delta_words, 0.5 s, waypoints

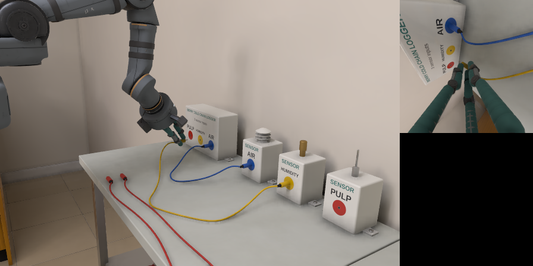R -68 341 1132, 32 71 63, 16 61 -77, 15. Base. Camera 403, 0 27 96, 100 -1 0

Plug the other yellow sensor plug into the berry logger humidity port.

R right 22 down 8 away 16 cw 9 tipleft 2 close 7
